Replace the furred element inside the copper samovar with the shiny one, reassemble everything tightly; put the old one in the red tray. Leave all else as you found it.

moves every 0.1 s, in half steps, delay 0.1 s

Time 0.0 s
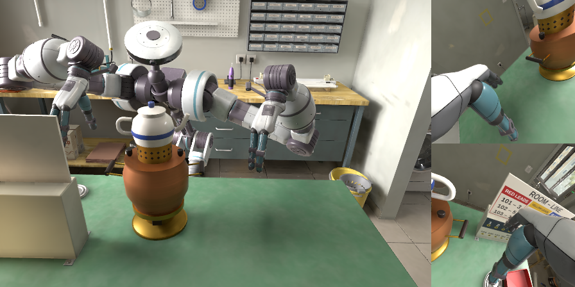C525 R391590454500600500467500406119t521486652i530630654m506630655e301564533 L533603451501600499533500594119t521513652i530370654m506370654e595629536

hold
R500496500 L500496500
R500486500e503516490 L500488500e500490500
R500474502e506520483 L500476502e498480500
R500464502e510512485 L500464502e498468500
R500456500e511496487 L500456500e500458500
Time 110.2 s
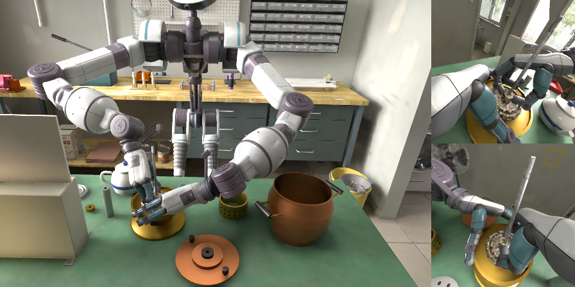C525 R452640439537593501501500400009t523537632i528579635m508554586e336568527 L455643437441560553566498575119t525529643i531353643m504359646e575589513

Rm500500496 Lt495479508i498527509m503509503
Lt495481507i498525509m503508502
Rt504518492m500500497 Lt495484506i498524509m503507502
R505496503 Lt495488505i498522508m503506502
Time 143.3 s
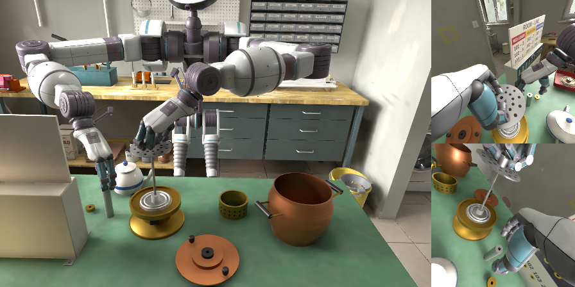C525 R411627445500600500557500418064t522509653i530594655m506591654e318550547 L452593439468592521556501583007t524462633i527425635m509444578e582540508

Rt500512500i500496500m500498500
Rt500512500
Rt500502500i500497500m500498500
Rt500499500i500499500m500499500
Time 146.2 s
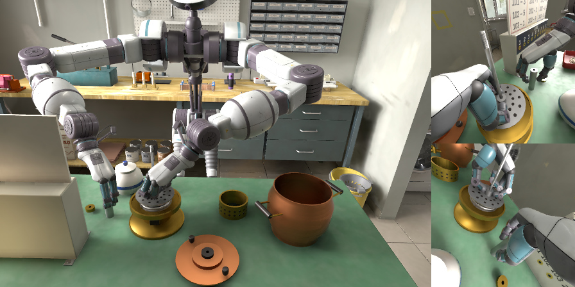C525 R411645445500600500557500418027t522534653i530581655m506581654e320556545 L452635439468593520556501583010t524464633i526423635m509444578e580561507

Rt500504500i500495500m500495500 Lt500507502i499492500m500501503
Rt499504500i500495500m500495500 Lt500511502i498490500m500502508
Rt499505500i500495500m500495500 Lt500510502i499493500m500502509
Rt499500500i500495500m500500499 Lt500507500m500501509
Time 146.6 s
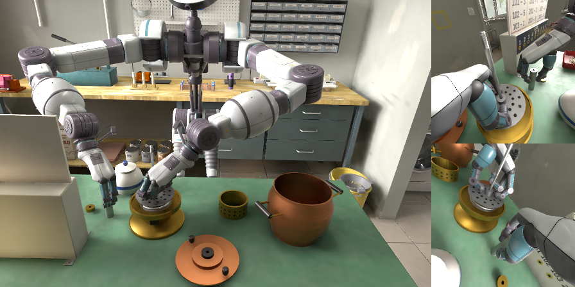C525 R411645445500600500557500418018t522537654i529575655m506576655e320556545 L452634439468593520556501583021t524471634i525414635m509446584e579560507

Rt500505498i500498499m500499499 Lm500500506
Rt501509497i500497498m500498499 Lm500499504
Lt500504500m500499503
Lt500498500
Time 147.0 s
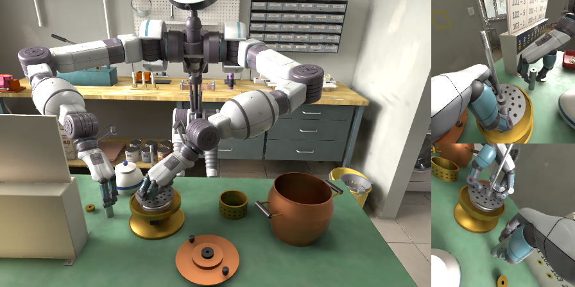C525 R411645445500600500557500418016t521539653i530575654m506576654e320556545 L452635439468593520556501583025t525475633i525413635m509446592e579561507

Ri500496499 Lt500496500
hold
Lt500499500
Lt499498499i500502499m500500498
Li500503499m500501496
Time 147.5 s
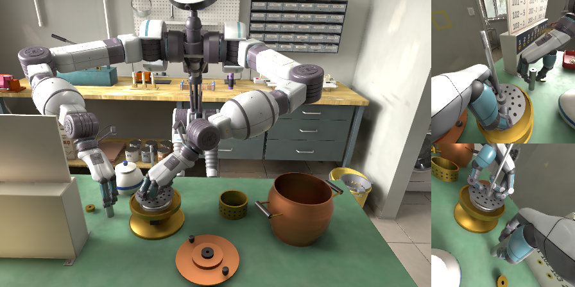C525 R411645445500600500557500418016t521539653i530575654m506576655e320556545 L452635439468593520556501583023t525473633i525413635m509445593e580561507

Lt500498500i500499500m500501500
L500486500m500500502
R500498500 L500468500t500499501
R500494500 L504452497
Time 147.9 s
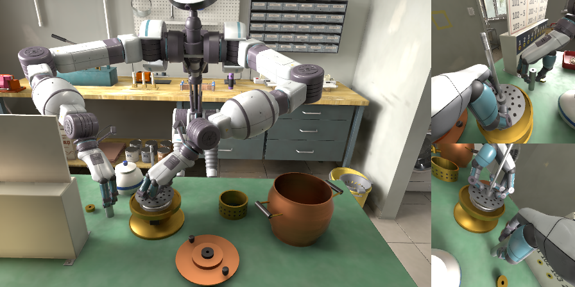C525 R411645445500600500557500418016t521539653i530575654m506576655e320556545 L452633439468593520556501583020t524471633i525413635m509446593e580560507

R500488502 L511448492498500498500e508468500
R500480502 L528446478495504495500
R502470500 L548444464494506491500
R510448498t501507499i500495499m500496499 L564448454492508489500
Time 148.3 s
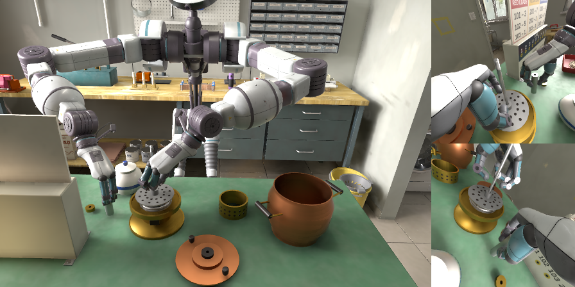C525 R410642445500600500557500418016t521539653i530575654m506576655e319556545 L455623436470594518558502582020t524470633i525413635m509446593e582555508

R520424498500498500500t501508498i500494498m500496498e499468496 L571450449491508487500
R528406496t502509498e502462491 L579454458489510486500e525468513
R532398498t501510497i499494498m501496498e506462489 L586450471489510486500e535464520
R536396497500498500500e509464486 L590448490489510486500e544464528
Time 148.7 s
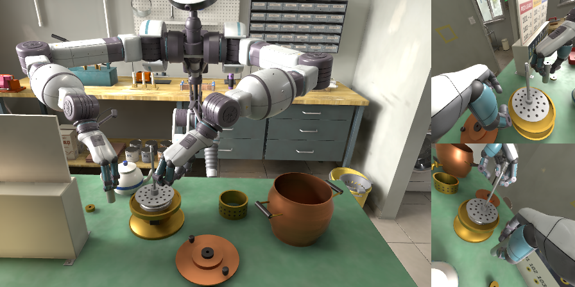C525 R415626444500600500558500418015t522539653i530574654m505575654e319550545 L471613427480597513563502578020t524470633i525413635m509446593e586549510

R538396496e513464481 L591450506489510486500e552466535
R540394496502498500500e516462478 L589452519489510484500e557466542
R542394496502498500500e518462476 L589454527489510484500e558468545
R546394495e521460473 L584454532491510485500e556470548
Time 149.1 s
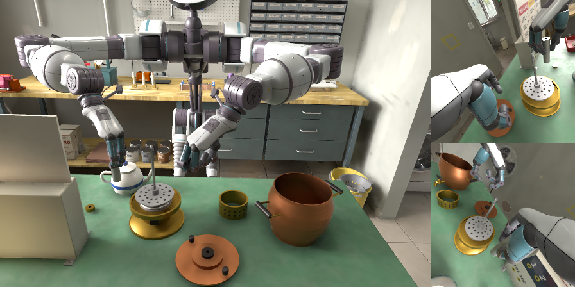C525 R422605444500600500559500419015t522539653i529574654m506575654e321543542 L490603428491599506568502573020t524470633i525413635m509446593e596542517

R548398494500498500500e527460470 L578458535491510487500e555476548
R554400493500498500500e530458465 L561468531494508489500e543482540
R560402492500496500500e537456462 L544476524496504493500e528486527
R568414493 L523490512499502496500
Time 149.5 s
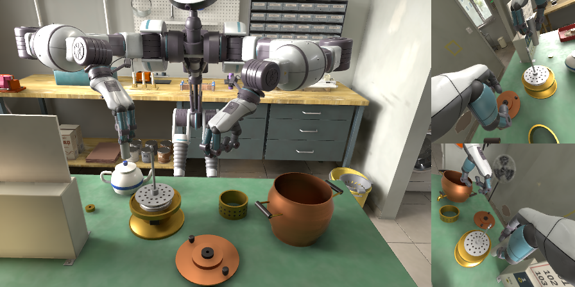C525 R433584443501600500560500420015t522539653i529574654m506575654e326535536 L504595434499600500573501569020t524470633i525413635m509446593e608537527

R573422489 L509492502
R572450492 L500502500
R564470491500498500500
R542494494e528488476
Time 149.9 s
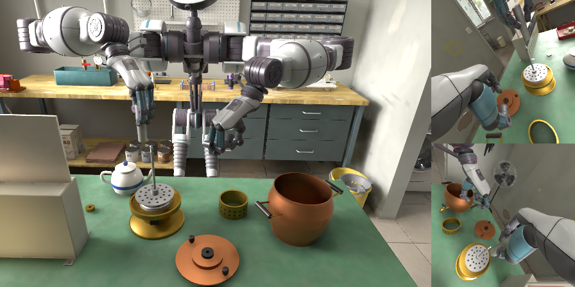C525 R447571441500600500561500421015t522539653i529574654m506575654e335528527 L506594435500600500573500569020t524470633i525413635m509446593e610536529

R524512497
R508516500
hold
hold
